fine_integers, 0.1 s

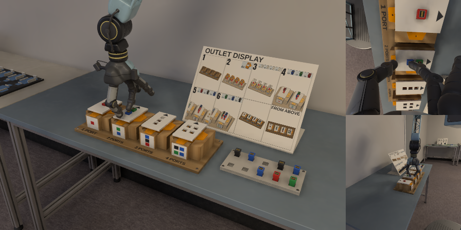R 478 -22 109, 6 1 -100, 97 22 6, 27, tips 0 -27 176, 30 125 157, 0 24 178, -30 124 157. Camera -120 -791 577, 66 60 -46, 68 -74 1
47765,-2180,10875,19394,24220,731,2735,0,-2691,17560,3034,12458,15705,0,2374,17849,-3034,12449,15705

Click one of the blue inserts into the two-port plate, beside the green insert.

48402,-3787,12021,20818,23055,583,3280,0,-2705,17554,3034,12420,15792,0,2890,18061,-3034,12440,15715
